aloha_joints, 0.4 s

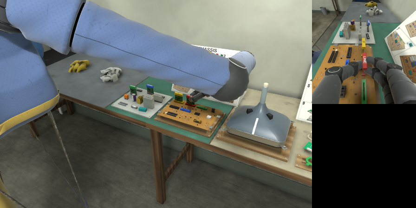R joints 55 37 -67 62 -68 25 100, 836 -186 844, -9 76 -65, 99 11 -1, 3, tips 0 -13 176, 15 14 178, -15 11 177. Torso joints 866. Base. Camera -98 -829 1520, 60 60 -53, 67 -74 -6
[0.955, 0.645, -1.169, 1.080, -1.191, 0.433, 1.752, 0.02, 0.000, -0.013, 0.176, 0.015, 0.014, 0.178, -0.015, 0.011, 0.177, 0.866, 0.000, 0.000, 0.000]

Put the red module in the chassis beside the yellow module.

[0.953, 0.645, -1.168, 1.084, -1.191, 0.425, 1.757, 0.00, 0.000, 0.013, 0.162, 0.015, -0.008, 0.168, -0.015, -0.006, 0.169, 0.865, 0.000, 0.000, 0.000]
